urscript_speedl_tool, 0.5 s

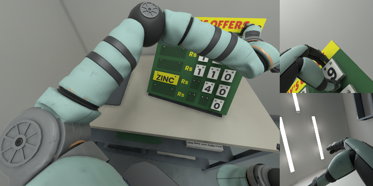R 222 167 12, -25 -89 39, 73 -44 -52, 81, tips 13 -10 103, 18 89 104, 3 90 105. L 367 225 420, 32 64 70, -28 77 -57, 43, tips 14 -8 105, 18 -64 105, 4 -64 105. Base. Head 39 42. Camera 482, -8 75 65, 99 10 0

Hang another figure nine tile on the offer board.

speedl(in_tool([0.000, 0.000, 0.000, 0.00, 0.00, 0.00]), a=5) # right
rq_move(0) # right
set_thumb([0.000, 0.000, 0.000]) # right
set_index([0.000, 0.000, 0.000]) # right
set_middle([0.000, 0.000, 0.000]) # right
speedl(in_tool([-0.001, 0.000, -0.008, 0.00, 0.00, 0.00]), a=5) # left
rq_move(84) # left
set_thumb([0.000, 0.022, 0.001]) # left
set_index([-0.001, -0.017, 0.001]) # left
set_middle([-0.001, -0.015, 0.001]) # left
set_base([0.000, 0.000, 0.000])
set_head([0.00, 0.00])
